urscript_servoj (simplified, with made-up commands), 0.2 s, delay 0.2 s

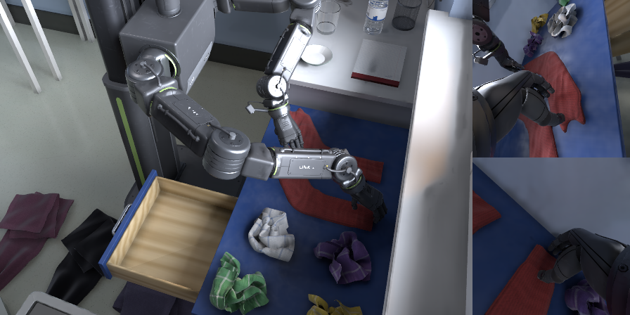R joints 88 34 -110 68 68 -42 50, 686 -223 141, 0 0 -100, 100 0 0, 43, tips 13 12 105, 18 67 105, 3 67 105, -10 68 102, -23 70 92. L joints 96 12 -118 114 42 -53 73, 423 -79 143, 10 9 -99, -64 77 0, 44, tips 13 -11 104, 18 -68 105, 3 -67 105, -10 -69 102, -23 -70 92. Torso joints 564. Base. Camera 606 -992 1217, -23 60 -77, 95 32 -3
right: servoj([1.5443, 0.5957, -1.9213, 1.1850, 1.1814, -0.7273, 0.8710])
right: rq_move(119)
right: set_thumb([0.013, 0.012, 0.105])
right: set_index([0.018, 0.067, 0.105])
right: set_middle([0.003, 0.067, 0.105])
right: set_ring([-0.010, 0.068, 0.102])
right: set_little([-0.023, 0.070, 0.092])
left: servoj([1.6834, 0.2047, -2.0527, 1.9950, 0.7303, -0.9209, 1.2742])
left: rq_move(116)
left: set_thumb([0.013, -0.011, 0.104])
left: set_index([0.018, -0.068, 0.105])
left: set_middle([0.003, -0.067, 0.105])
left: set_ring([-0.010, -0.069, 0.102])
left: set_little([-0.023, -0.070, 0.092])
set_torso([0.564])
set_base([0.000, 0.000, 0.0000])

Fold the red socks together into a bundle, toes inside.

right: servoj([1.5377, 0.5924, -1.9229, 1.1779, 1.1765, -0.7196, 0.8736])
right: rq_move(118)
right: set_thumb([0.013, 0.011, 0.105])
right: set_index([0.018, 0.068, 0.105])
right: set_little([-0.023, 0.069, 0.092])
left: servoj([1.6520, 0.2078, -2.0431, 1.9856, 0.7067, -0.9335, 1.2662])
left: set_thumb([0.012, -0.011, 0.105])
left: set_middle([0.003, -0.067, 0.104])
left: set_ring([-0.010, -0.068, 0.102])
left: set_little([-0.023, -0.069, 0.092])
set_torso([0.563])
